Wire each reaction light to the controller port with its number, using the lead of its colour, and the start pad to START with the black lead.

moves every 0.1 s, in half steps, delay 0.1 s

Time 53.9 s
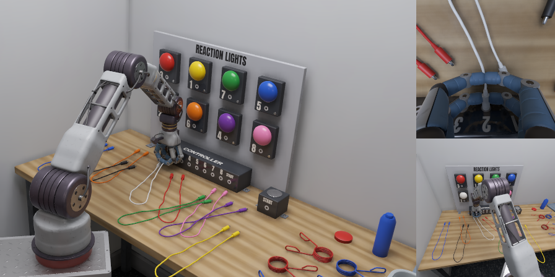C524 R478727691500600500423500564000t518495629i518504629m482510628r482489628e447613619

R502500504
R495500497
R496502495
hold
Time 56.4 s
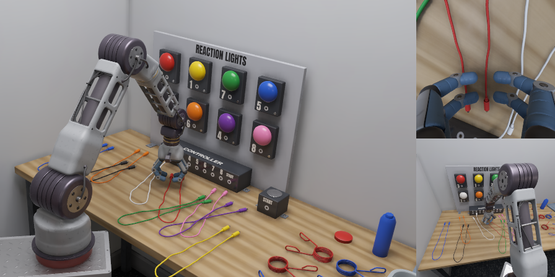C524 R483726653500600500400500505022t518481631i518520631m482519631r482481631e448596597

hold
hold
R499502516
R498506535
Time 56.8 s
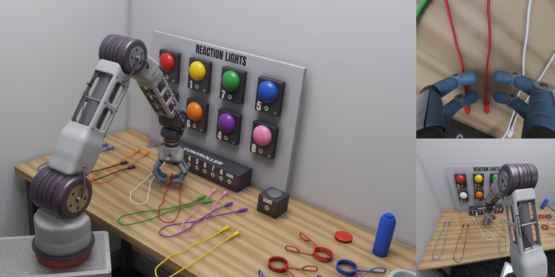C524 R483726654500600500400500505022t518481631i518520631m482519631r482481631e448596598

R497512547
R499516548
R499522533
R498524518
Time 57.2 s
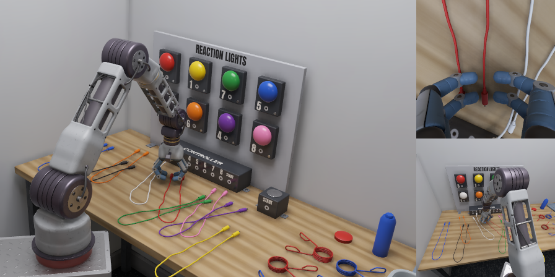C524 R482730663500600500400500505022t518481631i518520631m482519631r482481631e449601604

R492518504
R487510501
R493508500
R502510501
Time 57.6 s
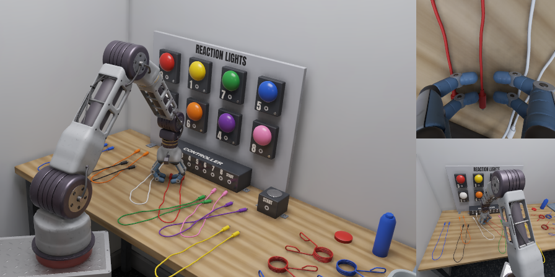C524 R481732664500600500400500505022t518481631i518520631m482519631r482481631e449602606

R503508499
hold
hold
Rt500502500i500497500m500497500r500503500
Rt500504500i500495500m500495500r500505500
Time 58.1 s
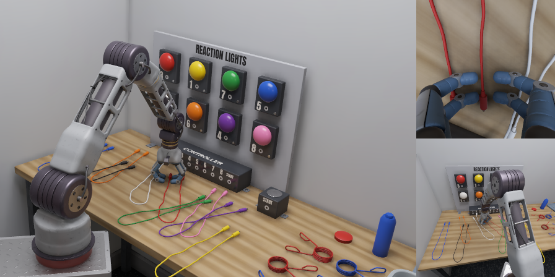C524 R481733664500600500400500505021t518482630i518519630m482519630r482481630e449602606

hold
Rt500503500i500496500m500495500r500505500
Rt500503500i500496500m500496500r500505500
Ri500496501m500496501
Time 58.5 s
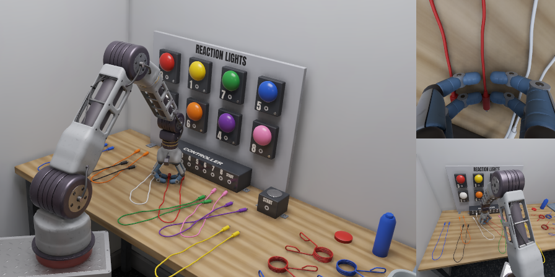C524 R481733664500600500400500505011t518486630i518514630m482513630r482487630e449602606

Rt500503501i500496501m500501501r500499501
Rt500503500i500496500m500501500r500499500
Rt500504500i500495500
Rt500504500i500495500
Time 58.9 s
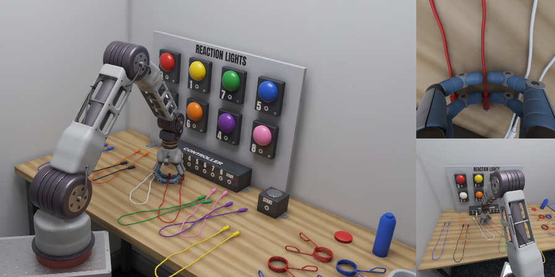C524 R481733664500600500400500505004t518490630i518509630m482514630r482487630e449602606

Ri500496501
Rt500503500i500495500
Rt500504500i500495500
Rt500499500i500499500
Rt500508494i500487491m500487493r500513493
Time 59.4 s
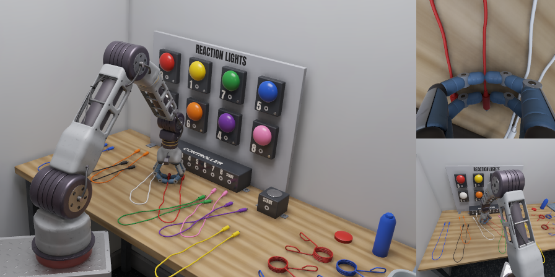C524 R481733664500600500400500505000t518492631i518507631m482514630r482486630e449602606

Rt500516487i500476480m500476483r500524483
Rt500521483i500470472m500470476r500530475
Ri500471474m500472478r500529477
R500494500501504503500
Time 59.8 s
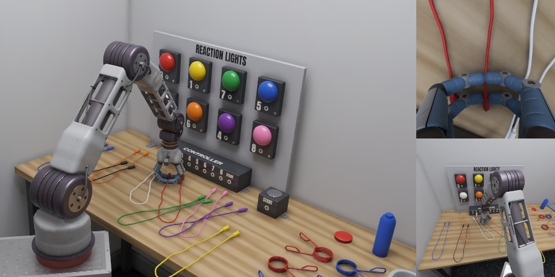C524 R481733664500600500400500505000t518494629i518505629m482511628r482489628e449603607

R499476502501512506500t501518486i500473476
R498458503502522508500
R495452507501528513500
R495458514504532515500m500472479
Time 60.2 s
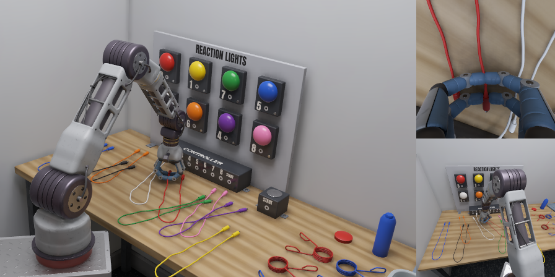C524 R480728664496600501401496516000t519495628i518504628m482511628r482489628e449600603

R495468521504534515500
R495480525504534515500
R494490530506534516500i500471474r500529478
R496502534507534515500
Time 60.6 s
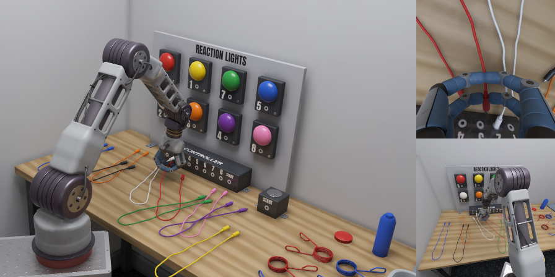C524 R479722669486599506409484539000t519494629i518505629m482511628r482489628e450600603

R501514537508534513500
R506524533508530510500m500471478
R507524525506522509500
R506518516504514505500
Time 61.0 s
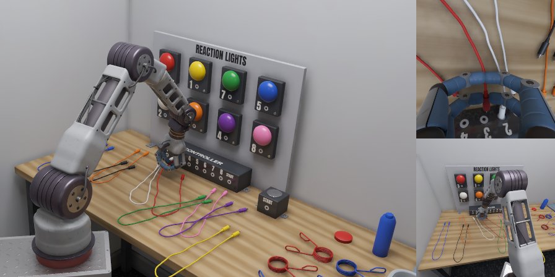C524 R479725676480597515423475558000t519494629i518505629m482511628r482490628e454604606

R502508508503506502500
hold
hold
hold
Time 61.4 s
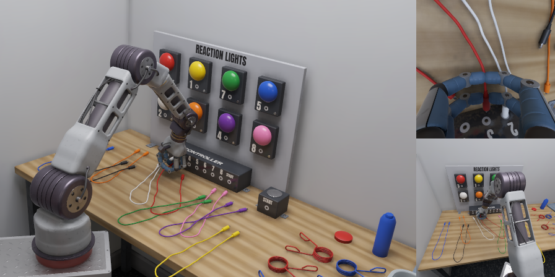C524 R479726678479596518425472561000t519494629i518505629m482511628r482489629e454605606

R509502511500502500500
R517502521500504500500
R519504522500504500500
R515500517
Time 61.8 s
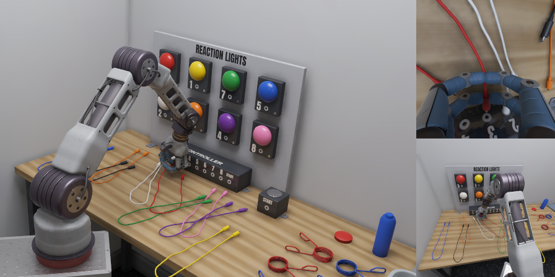C524 R482727681479596518427472562000t519494629i518505629m482511628r482489629e456607608

R514500515
R511500512
R511500512
R511500515
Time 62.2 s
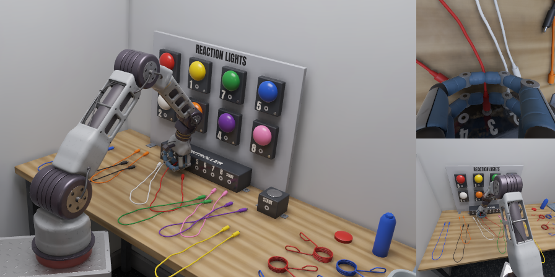C524 R484727684479596518427472562000t519494629i518505629m482511628r482490628e457609610

R515500517
R515498517t500520484
R511500515
R511500512
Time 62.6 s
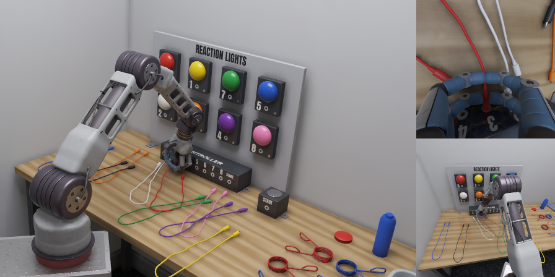C524 R485727685479596518427472562000t519494629i518505630m482511628r482489628e457610610

R504500505
R498500496
R496500495
hold
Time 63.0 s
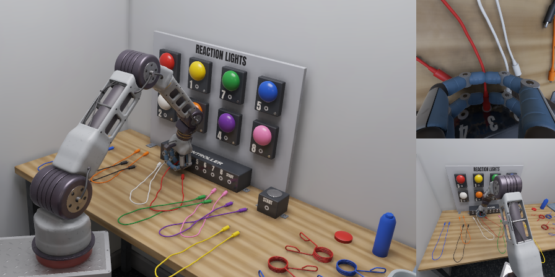C524 R485727684479596519427472562000t519494629i518505630m482511628r482490629e457609610

Rr500529477
hold
R500502500t500519484m500471478r500529478
R503502502t500513489i500479482m500478485r500522485
R505500506t500499497i500498495m500494496r500506496
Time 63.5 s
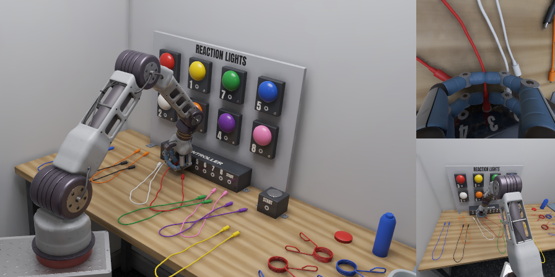C524 R485727685479596518427472562000t519494629i518505630m482511628r482490629e457610610

Rt500488502i500512501m500506502r500493502
R502498504t499488501i500514501m500508502r500491502
R497478498497496498500t499488502i500515502m500509502r500491502
R485456487495488494500t500496500i500507501m500505501r500495501
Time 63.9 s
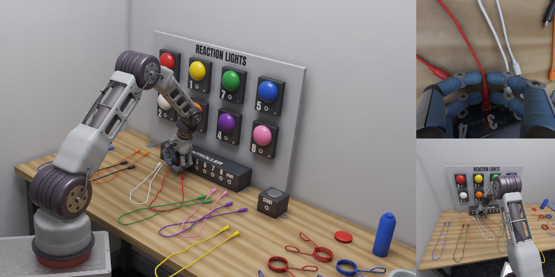C524 R485726685479596518427472562013t519484630i518513630m482515630r482485630e457610610

R466450482492478490500i500502500m500501500r500499500
R447460478490472486500i500499500
R436478480488468482500t500501500m500499500
R433492481489468480500
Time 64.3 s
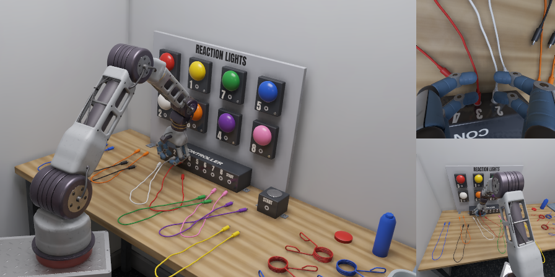C524 R477717681485598509415482550023t519480630i518520631m482519630r482480631e447602606

R436516483491468482500
R446534483492470483500
R465546488495476487500
R481542492497484491500
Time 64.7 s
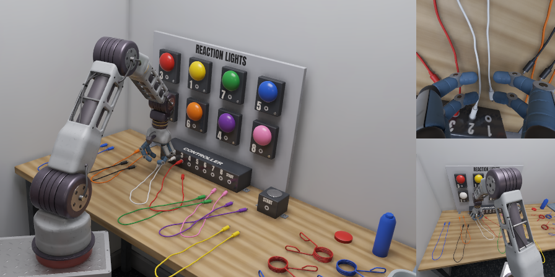C524 R467720677496600502406496533022t519481630i518519630m482519630r482480631e440600607

R492528497
hold
hold
hold
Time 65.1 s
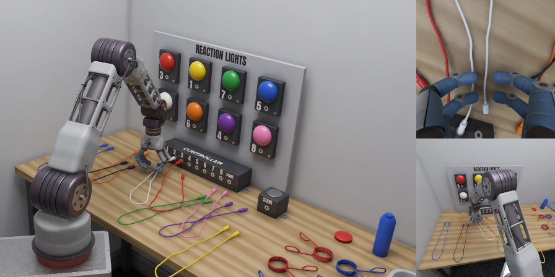C524 R464726676500600500403500526022t519481630i518519630m482519630r482480631e439601610

R509504518
R516510537500498500500
R519520547
R517526546
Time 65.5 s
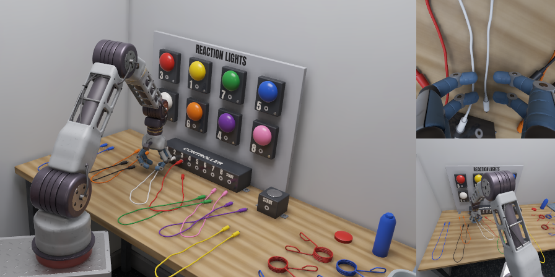C524 R466728681500600500403500525022t519481630i518519630m482519630r482481631e441606614

R512530532
R507526515
R502516504
hold
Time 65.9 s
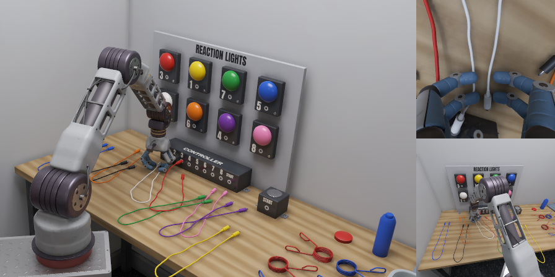C524 R468733686500600500403500525022t519481630i518519630m482519630r482482629e442610618

Rr500498502
R499508502499498502500r500498503
Rt500499501
Rr500498503
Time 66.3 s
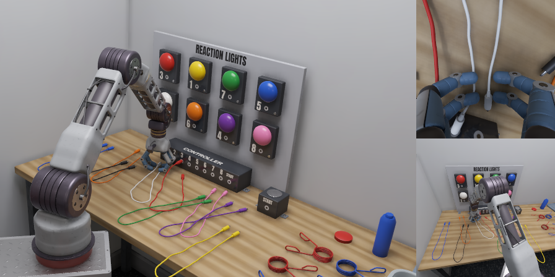C524 R468732687501600500403501525022t519481630i518519630m482519630r482481630e442610618

Rt500499502r500498503
R500508500
Rt500501501i500498500m500498500r500500502
Rt500504501i500495500m500495500r500504501
hold
Rt500504500i500495500m500495500r500504501
Rt500503500i500495500m500495500r500504501
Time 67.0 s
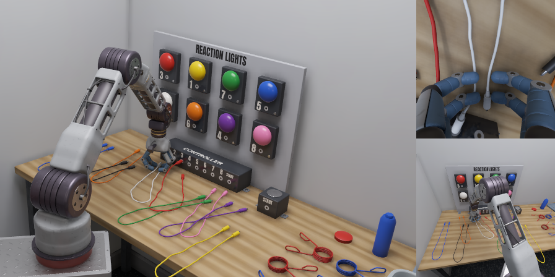C524 R469732687501600500403501525016t519484631i518516631m482515630r482484630e442610618

Rt500503500i500495500m500495500r500504501
Rt500503500i500495500m500495500r500499501
Rt500504500i500495500m500500499
Ri500495500m500501500
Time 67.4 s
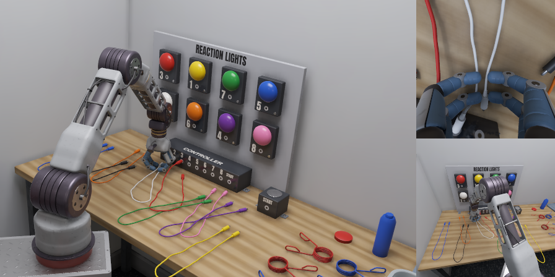C524 R469732687501600501403501525006t519487630i518509631m482510631r482485630e442610618

Rt500499500i500495500r500499501
Ri500495500
Ri500495500
Rt500504498i500494495m500493496r500506498
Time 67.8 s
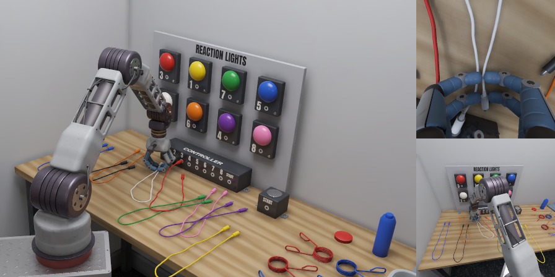C524 R469733687501600501403501525000t518487630i518504631m482511631r482484629e442610618

Rt500513493i500483486m500481487r500518490
Rt500520486i500475475m500472477r500528481
Rt500521485i500472472m500472476r500529479
R497500501499500502500
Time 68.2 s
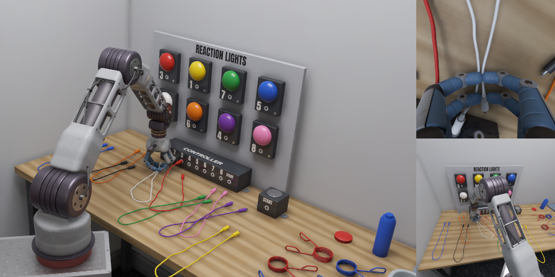C524 R469733687501600501403500525000t518490629i518503630m482508629r482485628e442610618

R497476501502504501500t500520485i500471471m500472477r500530479
R494448505506508499500t500520485i500470471
R488418518512516496500t500521484i500470470m500471476r500530478
R480406532516522494500i500469470r500531477
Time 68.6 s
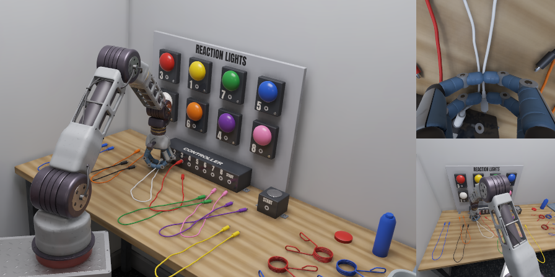C524 R468728687501600502404500528000t518491629i518503631m482508629r482486629e441607616

R468402546519526494500i500469469m500470474
R459418557520528492500t500521483
R456424564520530489500i500468469r500531476
R462434569517528490500
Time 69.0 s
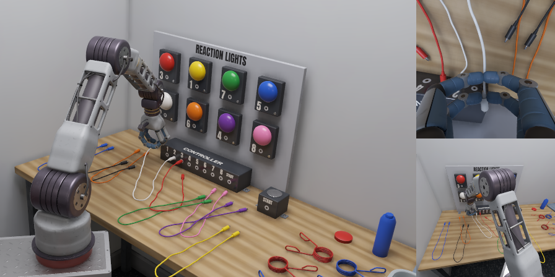C524 R461707698509598516412500547000t518491630i518503631m482508630r482486629e432599609

R485452575516524491500m500469474
R507474575513520492500t500522483i500468468
R519490564509514494500
R519496547505508496500t500522482m500469473r500532475
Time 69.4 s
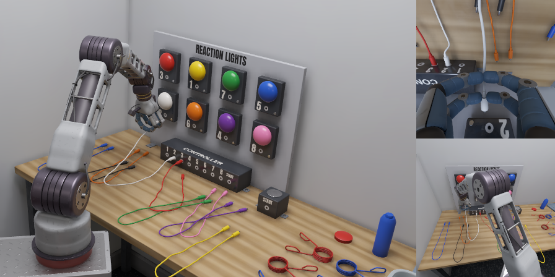C524 R459698712518596523420500560000t518491630i518503632m482508630r482486630e429601613

R513500523i500467467
hold
hold
hold
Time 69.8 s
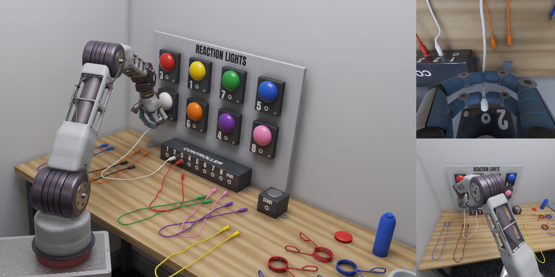C524 R462698718520595524423500563000t518492631i518503633m482508630r482486630e430605617

R500500500t500522481i500467466
hold
R504498508
R510494517500502500500
R512494521
R512494518
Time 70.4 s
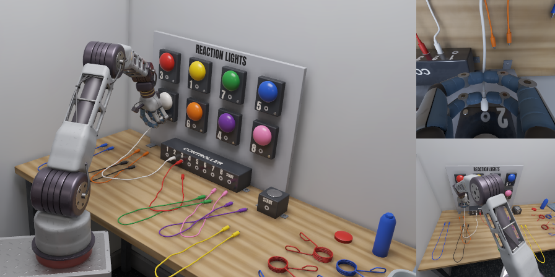C524 R463697720520595524423500564000t518492631i518503633m482508630r482486630e431607619

R509490511
R509484508
R508478510
R508476510
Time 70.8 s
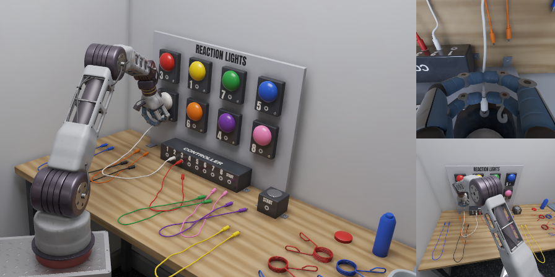C524 R464696722520595523423501564000t518492631i518503633m482508630r482486630e431608619

R511476515r500533474
R516476519
R517484517m500468471r500533473
R514488515
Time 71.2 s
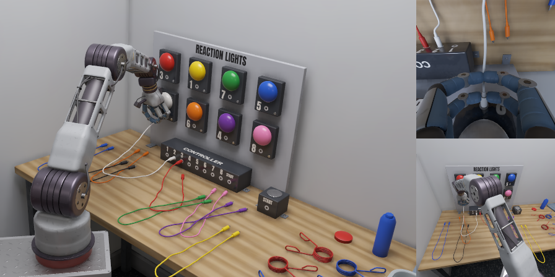C524 R464694723520595523423501564000t518492631i518503632m482508631r482486631e432609620

R514490515504500498500
R513492516
R508494510
R500496500
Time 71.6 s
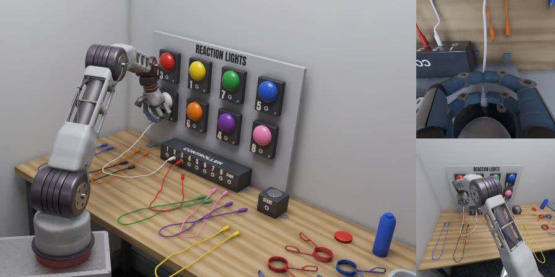C524 R465693723520595523423500564000t518492631i518503632m482508631r482486631e432608620

R498496496
R499496494
hold
Rt500523481m500467469
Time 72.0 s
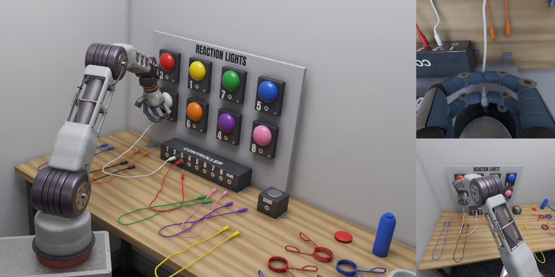C524 R465693723520595524423500564000t518492631i518503633m482509632r482486631e432608619

hold
R502496501
R505494506r500533472
R509492511
R511492515
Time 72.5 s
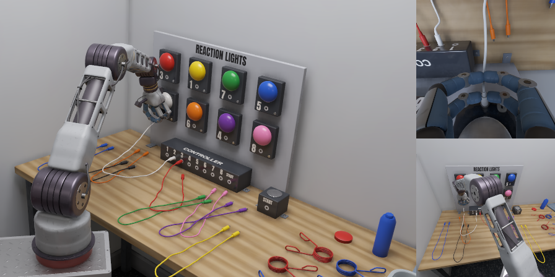C524 R465693723520595523423500564000t518492631i518503633m482508632r482486631e432608620

R511494515
hold
R506496512
R502496504
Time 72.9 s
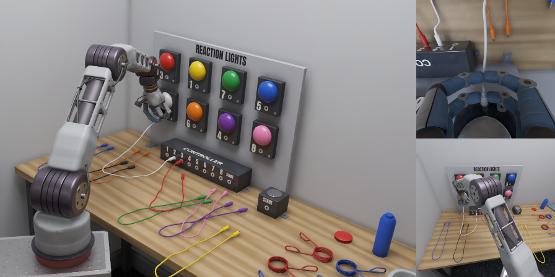C524 R465693723520595523423500564000t518492631i518503633m482508632r482486631e432608620

R501496503
hold
hold
R507496507t500522481i500468467m500468470r500533473
R509496511t500514487i500478478m500477480r500525482
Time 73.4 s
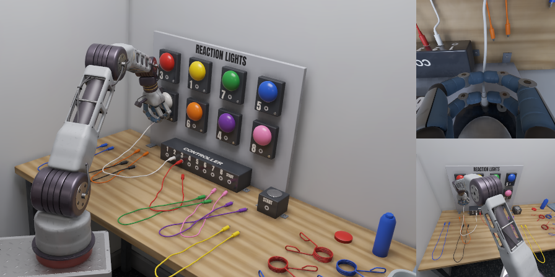C524 R465693723520595524423500564000t518492631i518503633m482508632r482486631e432608619

R509496511t500500496i500499493m500496494r500508494
R507494507t500490500i500514498m500510499r500496499
R499480494500496500500t500489501i500516499m500512500r500495500
R487468469499492502500t500489502i500516502m500512501r500494501
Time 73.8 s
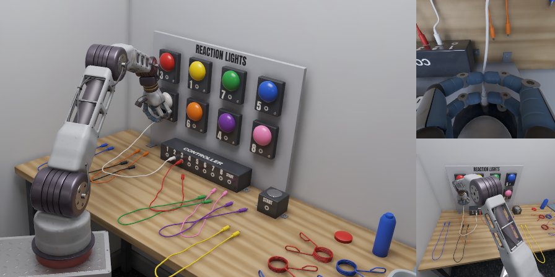C524 R466692724521595524423500564007t518487630i518509629m482512630r482485630e432608619

R485468437495484504500t500496500i500507500m500505500
R492474412494480505500i500502500m500501500r500499500
R499486400492476504500t500501500i500499500m500499500
R503494397492476504500t500501500
